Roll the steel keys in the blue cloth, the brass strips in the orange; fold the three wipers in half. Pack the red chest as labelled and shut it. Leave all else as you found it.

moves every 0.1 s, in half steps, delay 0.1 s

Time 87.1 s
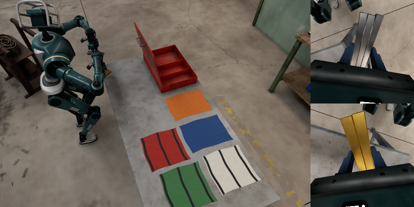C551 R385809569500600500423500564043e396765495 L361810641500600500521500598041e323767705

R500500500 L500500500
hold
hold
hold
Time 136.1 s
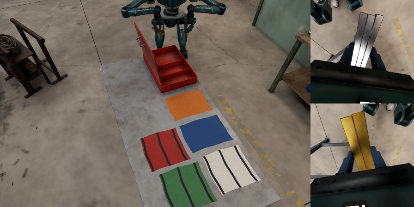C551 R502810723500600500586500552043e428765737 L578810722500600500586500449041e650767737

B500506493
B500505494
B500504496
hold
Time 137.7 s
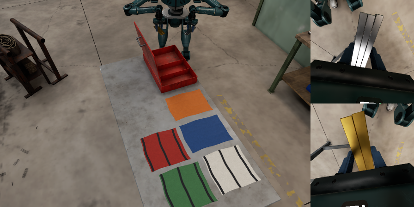C551 R505810725500600500590500544043e433765746 L581810718500600500581500441041e654767727

B501510488
B500509489
B500508490
B501507491
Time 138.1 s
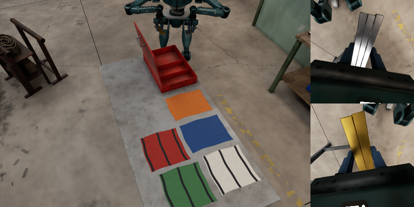C551 R506810727500600500591500541043e435765749 L582810717500600500579500438041e656767723

B501506492
B500505494
B500504496
hold
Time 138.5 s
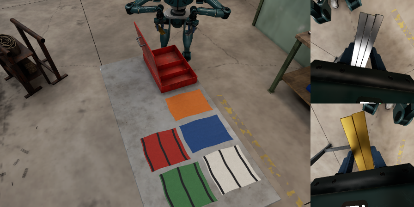C551 R507810727500600500592500539043e436765751 L583810716500600500578500437041e656767720

B500501499
B500501498
B500502497
B500504495
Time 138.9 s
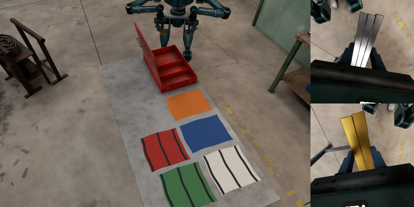C551 R507810727500600500592500539043e437765752 L583810715500600500577500437041e657767720

B500506493
B501507492
B501508491
B501509489
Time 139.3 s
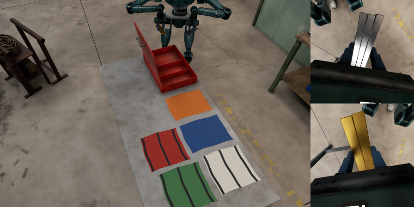C551 R509810728500600500593500536043e438765754 L584810714500600500576500434041e657767717

B500509488
B500510488
B501510488
B501510488
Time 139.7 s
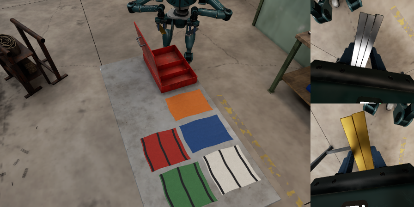C551 R510810729500600500594500533043e441765757 L585810712500600500573500432041e658767712

B501510488
B500509489
B500508490
B500507491
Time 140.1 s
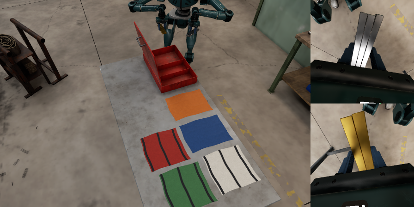C551 R512810729500600500595500530043e444765761 L586810711500600500571500430041e659767708

B501506492
B501505494
B500504496
B500502497
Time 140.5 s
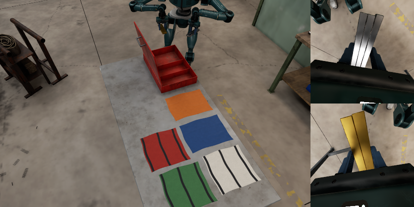C551 R513810730500600500596500528043e445765762 L586810709500600500569500428041e660767705

hold
B500501499
B500503497
B500504495
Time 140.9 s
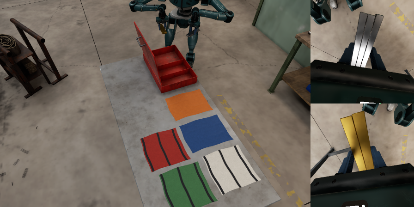C551 R513810730500600500596500527043e445765763 L586810709500600500569500428041e660767704

B500506493
B500507492
B501508491
B501509490
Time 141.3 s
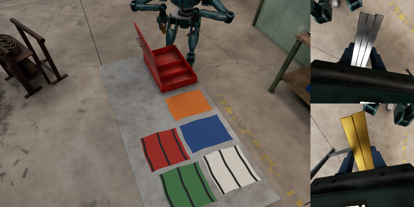C551 R514810730500600500597500525043e447765765 L587810708500600500567500426041e660767701

B501509488
B500510488
B500510488
B501510488
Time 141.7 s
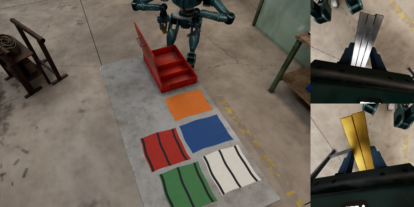C551 R516810731500600500598500521043e451765768 L588810706500600500564500423041e661767697

B501510488
B501509489
B500508490
B500507491
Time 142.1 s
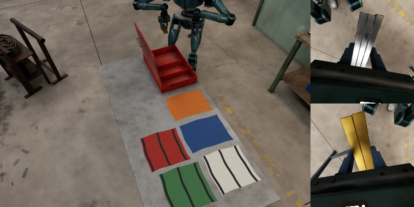C551 R517810732500600500598500518043e453765771 L589810704500600500562500421041e661767692

B500507492
B501505493
B501504495
hold
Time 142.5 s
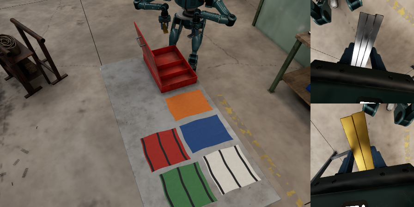C551 R518810732500600500599500516043e455765772 L589810703501600500560500420041e661767690

hold
B500501499
B500503497
B500504495
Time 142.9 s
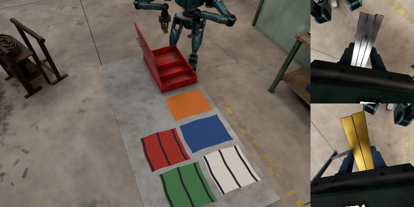C551 R518810732500600500599500515043e456765773 L589810702501600500560500420041e661767689

B500505493
B500507491
B500508490
B501509490
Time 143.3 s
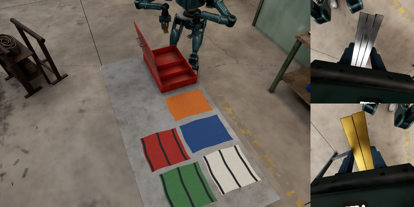C551 R520810733500600500599500513043e458765775 L589810701500600500558500418041e661767686

B501509489
B501510488
B500510488
B500510488
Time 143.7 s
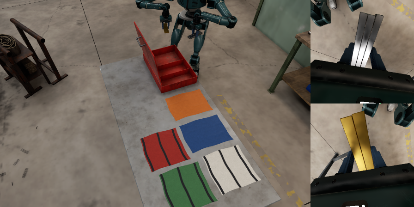C551 R522810733500600500600500509043e461765777 L590810699500600500555500416041e661767681

B501510488
B501509488
B501508489
B500508491
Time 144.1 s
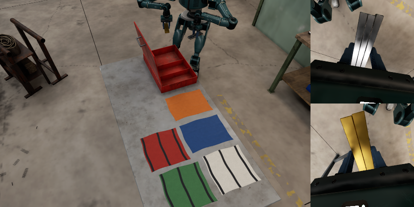C551 R523810733500600500600500506043e464765780 L590810697501600500552500414041e661767677

B500507493
B500505494
B500503495
B500502497
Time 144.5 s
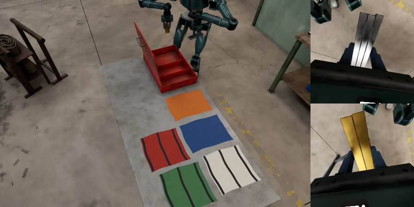C551 R524810734500600500600500504043e466765781 L591810696500600500550500413041e661767674

hold
B500501499
B501502497
B501504495
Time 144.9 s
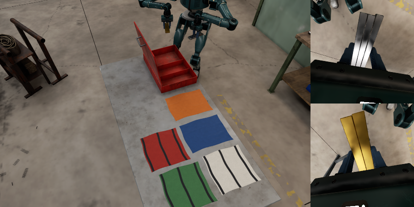C551 R524810734500600500600500503043e467765782 L590810696501600500549500413041e661767674

B500506494
B500507492
B500508490
B501509489
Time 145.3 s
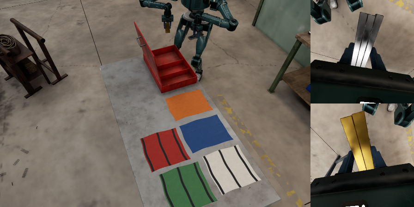C551 R525810734500600500600500501043e469765783 L591810695501600500548500412041e661767670

B501509489
B501510488
B500510488
B500510488
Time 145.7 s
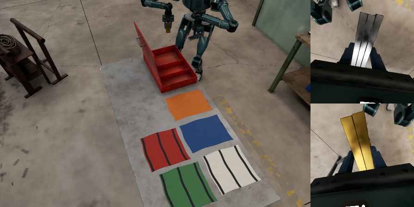C551 R527810734500600500600500497043e473765786 L591810692501600500544500410041e660767666

B501510488
B501509489
B501508490
B500507491
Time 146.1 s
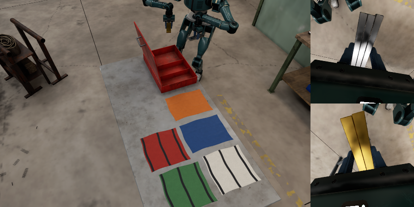C551 R529810734500600500600500494043e476765788 L591810690500600500541500409041e659767661

B500507492
B500506493
B500504495
B500502497
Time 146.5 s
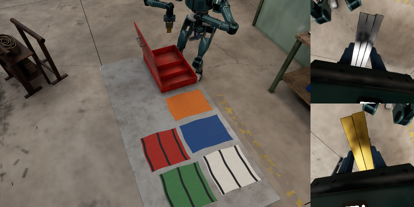C551 R530810734500600500600500492043e479765789 L592810689500600500539500408041e659767659

hold
hold
B500501499
B500503497
B501504495
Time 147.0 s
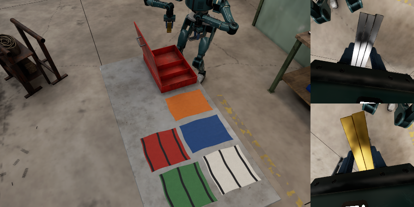C551 R530810734500600500600500491043e479765789 L592810689501600500539500408041e659767658

B501504495
B500505494
B500506493
B500507491
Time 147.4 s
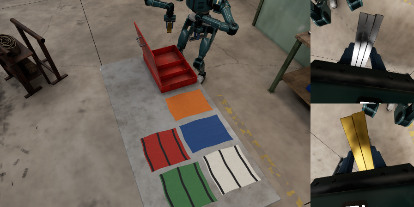C551 R531810734500600500599500489043e481765790 L592810688501600500537500407041e658767656

B501508490
B501509489
B501509489
B500510488
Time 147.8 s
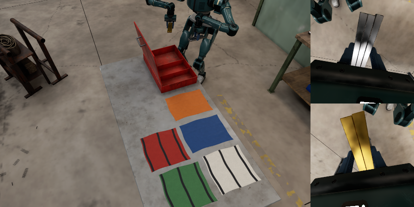C551 R532810734500600500599500486043e485765792 L592810686501600500534500406041e657767652

B500511487
B501512486
B501512485
B501513484
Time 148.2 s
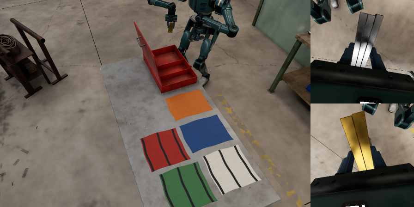C551 R535810734500600500598500482043e489765794 L592810683501600500530500405041e655767646

B501514483
B501514483
B501515482
B501515482
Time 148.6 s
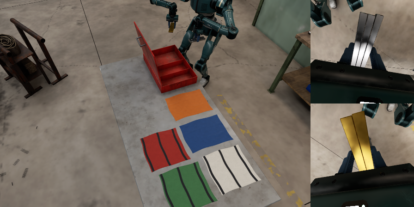C551 R537810734500600500597500477043e495765796 L591810680501600500525500403041e653767640

B501516481
B501516481
B501516480
B501516480
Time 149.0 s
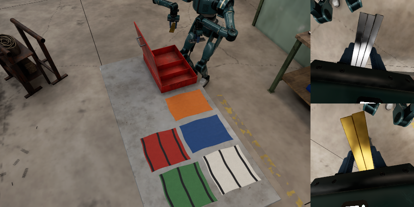C551 R540810734500600500596500472043e502765798 L591810677500600500520500402041e650767633

B501517479
B501517479
B502517479
B502517479
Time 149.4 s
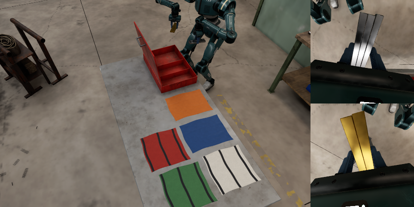C551 R543810734500600500594500465043e509765800 L591810674500600500513500401041e647767626

B501518479
B501518479
B501517479
B501517479
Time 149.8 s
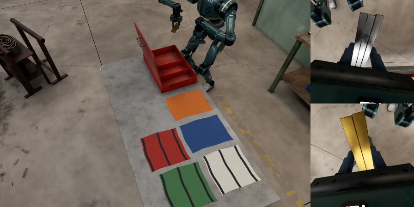C551 R546810733500600500591500459043e517765801 L590810670500600500507500400041e643767618

B501517479
B501517480
B501516480
B502516480
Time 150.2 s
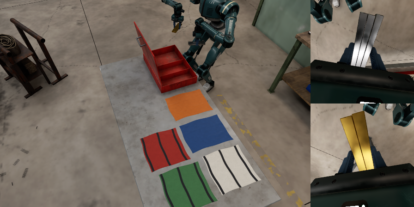C551 R550810732500600500588500453043e524765802 L589810666500600500500500400041e638767611

B502516481
B501515482
B501515482
L502494502 B501515482
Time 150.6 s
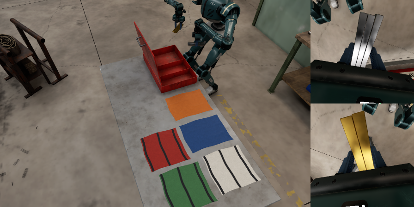C551 R552810731500600500585500448043e531765802 L587810663500600500494500400041e634767605

B501514483
B501513484
B501512485
L500496500 B500512485
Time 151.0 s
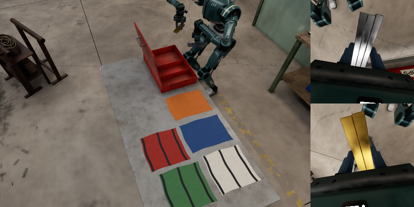C551 R554810730500600500583500444043e537765802 L586810660500600500489500401041e629767600

B500511486
B501511487
B501510488
B501509489
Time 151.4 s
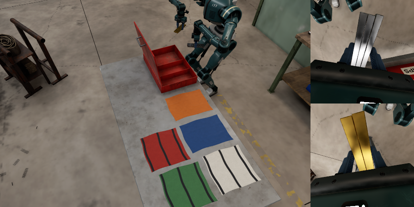C551 R556810729500600500581500441043e542765802 L585810658500600500485500401041e626767597

B500508491
B500507492
B500506492
B501506493
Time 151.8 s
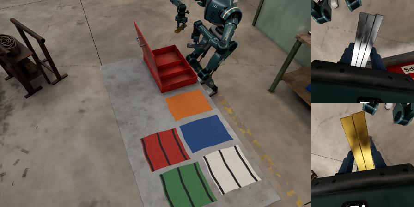C551 R558810728500600500579500438043e545765802 L585810657500600500482500402041e624767594

B501505494
B500504495
B500503497
B500502498
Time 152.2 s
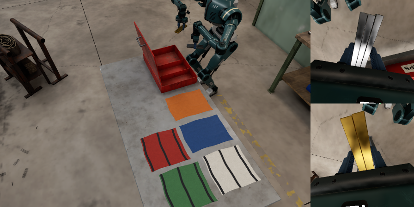C551 R558810728500600500578500437043e547765802 L584810656500600500481500402041e622767593

hold
hold
R502500500 L502500500
R500500500 L500500500
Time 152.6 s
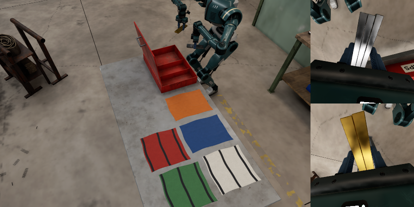C551 R558810728500600500578500437043e547766802 L584810656500600500480500402041e622767593

hold
hold
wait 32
E498500
E485500
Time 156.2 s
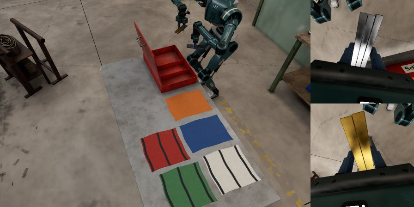C551 R558810728500600500578500437043e547766802 L584811656500600500480500402041e622767593

E459501
E427503
E396504
E371505
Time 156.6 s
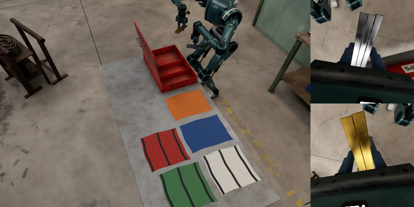C551 R558810728500600500578500437043e547766802 L584811656500600500480500402041e622767593

E356506
E352506
E358506
E375505
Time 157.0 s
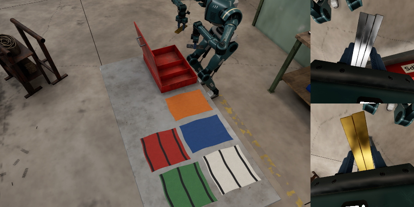C551 R558810728500600500578500437043e547766802 L584811656500600500480500402041e622767593

E402504
E437503
hold
hold
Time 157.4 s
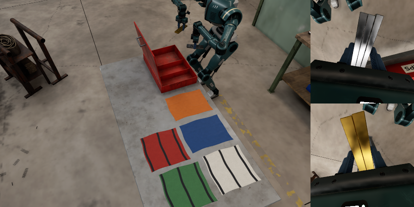C551 R558810728500600500578500437043e547766802 L584811656500600500480500402041e622767593

hold
hold
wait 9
B500501500
B500503500
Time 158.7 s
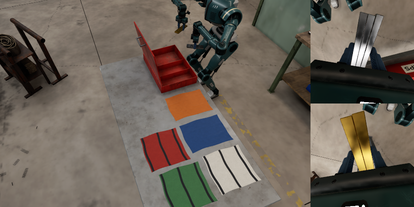C551 R558810728500600500578500437043e547766802 L584811656500600500480500402041e622767593

B500505500
B500506500
B501507500
B501509500
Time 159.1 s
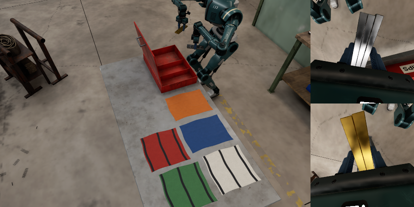C551 R559810725500600500578500437043e548766799 L585811653500600500480500402041e623767590

B500510500
B500510499
B500509499
B501509500
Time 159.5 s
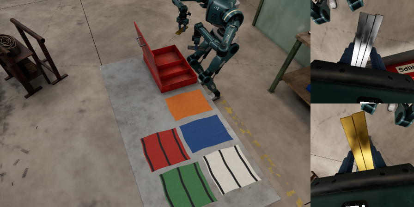C551 R561810721500600500577500437043e549766795 L586811649500600500480500402041e624767586

B501510500
B500510500
B500509500
B500507500
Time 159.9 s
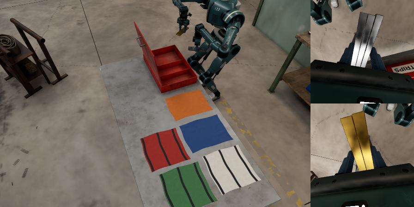C551 R562810717500600500578500437043e551766791 L587811645500600500480500402041e625767582

B500506500
B500505500
hold
B500501500
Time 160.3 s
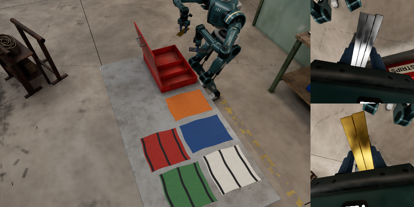C551 R563810715500600500577500437043e551766789 L588811643500600500480500402041e626767580

B500501500
B500502500
B501503500
B501505500
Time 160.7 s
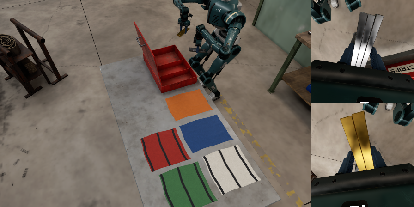C551 R563810715500600500578500437043e551766788 L588811642500600500480500402041e626767579

B500506500
B500507500
B500509500
B500510500
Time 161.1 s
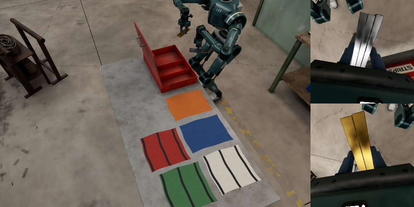C551 R564810712500600500577500437043e552766785 L589811639500600500480500402041e627767576

B500510500
B501509499
B501509499
B501510500
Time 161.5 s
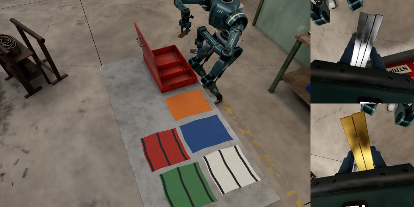C551 R565810708500600500577500437043e554766782 L590811635500600500480500402041e628767572

B500510500
B500509500
B500507500
B500506500
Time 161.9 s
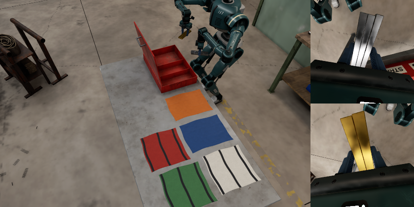C551 R566810704500600500577500437043e555766778 L591811631500600500480500402041e629767568

B500504500
B500503500
hold
hold
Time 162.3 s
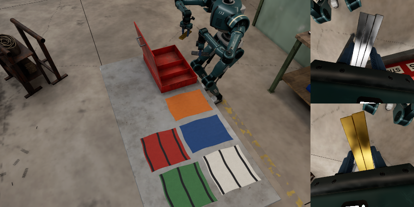C551 R567810702500600500577500437043e555766776 L592811630500600500480500402041e630767567

B500502500
B501504500
B501505500
B500506500
